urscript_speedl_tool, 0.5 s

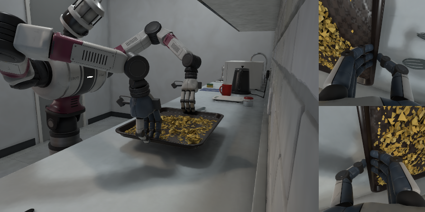R -27 259 708, 18 96 20, 40 -26 88, 6, tips 0 -19 144, 23 5 145, 0 4 145, -23 3 145. L 148 258 1079, -4 96 -27, 43 26 86, 6, tips 0 20 144, 23 -5 145, 0 -4 145, -23 -3 144. Camera 333, 0 22 98, 100 -2 0

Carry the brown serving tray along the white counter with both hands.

speedl(in_tool([0.015, 0.092, 0.097, 0.00, -0.01, -0.01]), a=5) # right
rq_move(255) # right
set_thumb([0.000, 0.000, 0.000]) # right
set_index([0.000, 0.000, 0.000]) # right
set_middle([0.000, 0.000, 0.000]) # right
set_ring([0.000, 0.002, 0.001]) # right
speedl(in_tool([0.016, 0.130, 0.038, 0.00, -0.01, -0.01]), a=5) # left
rq_move(255) # left
set_thumb([0.000, 0.000, 0.000]) # left
set_index([0.000, 0.000, 0.000]) # left
set_middle([0.000, 0.000, 0.000]) # left
set_ring([0.000, 0.000, 0.000]) # left
